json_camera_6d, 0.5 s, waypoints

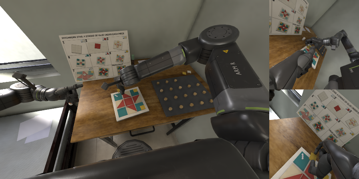R -90 5 560, -4 63 77, -49 -69 54, 12, tips 18 28 107, 18 64 108, 7 44 64, -10 41 58, -22 41 53. L -255 58 403, 80 56 -23, -55 51 -66, 0, tips 54 -100 78, 23 -47 56, 6 -37 54, -12 -35 50, -28 -37 61. Base. Head -10 52. Camera 1474, 0 -61 -79
{"right": {"position": [-0.090, 0.005, 0.560], "rotation": [-0.870, 0.357, -0.340, -0.491, -0.685, 0.537], "gripper": 0.012, "thumb": [0.018, 0.028, 0.107], "index": [0.018, 0.064, 0.108], "middle": [0.007, 0.044, 0.064], "ring": [-0.010, 0.041, 0.058], "little": [-0.022, 0.041, 0.053]}, "left": {"position": [-0.255, 0.058, 0.403], "rotation": [0.257, -0.651, -0.714, -0.548, 0.510, -0.663], "gripper": 0.000, "thumb": [0.054, -0.100, 0.078], "index": [0.023, -0.047, 0.056], "middle": [0.006, -0.037, 0.054], "ring": [-0.012, -0.035, 0.050], "little": [-0.028, -0.037, 0.061]}, "base": [0.000, 0.000, 0.000], "head": [-0.176, 0.908]}

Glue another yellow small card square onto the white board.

{"right": {"position": [-0.117, 0.020, 0.570], "rotation": [-0.946, 0.219, -0.239, -0.321, -0.746, 0.584], "gripper": 0.000, "thumb": [0.016, 0.031, 0.105], "index": [0.019, 0.059, 0.106], "middle": [0.007, 0.044, 0.064], "ring": [-0.010, 0.042, 0.058], "little": [-0.021, 0.040, 0.053]}, "left": {"position": [-0.254, 0.057, 0.404], "rotation": [0.258, -0.650, -0.714, -0.547, 0.511, -0.663], "gripper": 0.000, "thumb": [0.054, -0.100, 0.078], "index": [0.023, -0.049, 0.055], "middle": [0.005, -0.041, 0.054], "ring": [-0.013, -0.037, 0.047], "little": [-0.028, -0.039, 0.058]}, "base": [0.000, 0.000, 0.000], "head": [-0.174, 0.905]}
